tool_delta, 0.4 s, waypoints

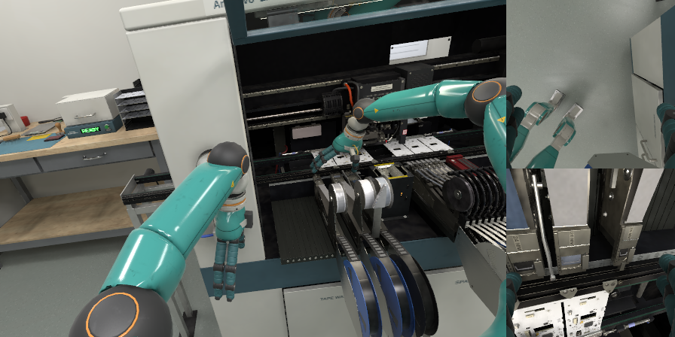R 209 498 850, -31 91 29, -95 -27 -15, 126, tips 0 -77 144, 12 74 147, -12 74 147. L -104 457 429, -12 99 -9, 16 11 98, 126, tips 0 75 146, 12 -74 147, -12 -74 147. Camera 574, -7 48 88, 99 14 0

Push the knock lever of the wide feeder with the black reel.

R503494507495502501500t500504502 L500503500500500500500t500499500
